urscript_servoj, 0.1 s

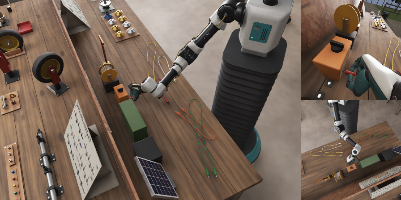R joints 14 30 63 -9 -82 135, 390 -610 35, 34 -21 -92, -68 -73 -9, 2, tips 17 34 106, 18 57 108, 6 45 63, -10 43 56, -22 42 51. Torso joints 453. Base. Camera 1268 3 1313, -55 -31 -78, -43 90 -5
servoj([0.2418, 0.5316, 1.1021, -0.1591, -1.4356, 2.3511])
rq_move(251)
set_thumb([0.017, 0.034, 0.106])
set_index([0.018, 0.057, 0.108])
set_middle([0.006, 0.045, 0.063])
set_ring([-0.010, 0.043, 0.056])
set_little([-0.022, 0.042, 0.051])
set_torso([0.453])
set_base([0.000, 0.000, 0.0000])

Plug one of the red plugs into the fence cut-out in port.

servoj([0.2447, 0.5317, 1.0986, -0.1586, -1.4355, 2.3508])
rq_move(255)
set_thumb([0.020, 0.054, 0.094])
set_index([0.022, 0.039, 0.095])
set_middle([0.006, 0.045, 0.064])
set_little([-0.021, 0.041, 0.051])
set_base([0.000, 0.000, 0.0004])
